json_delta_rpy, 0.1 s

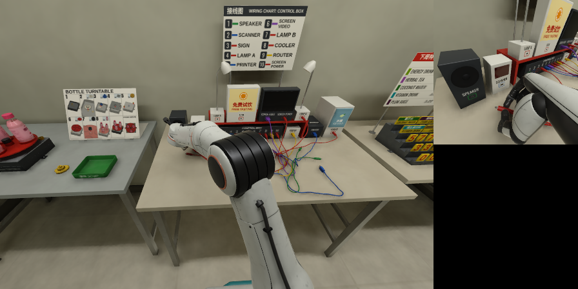R 794 267 41, 40 33 -86, 65 -76 1, 0, tips 24 51 155, 26 78 157, 9 64 89, -14 61 79, -31 59 72. Base. Head -3 37. Camera 29 153 622, 80 -4 -60, -5 -100 0

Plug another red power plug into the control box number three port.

{"arm": {"position": {"x": -7.4, "y": -5.5, "z": 9.5}, "rotation": {"roll": 0.0, "pitch": -0.1, "yaw": -0.9}}}
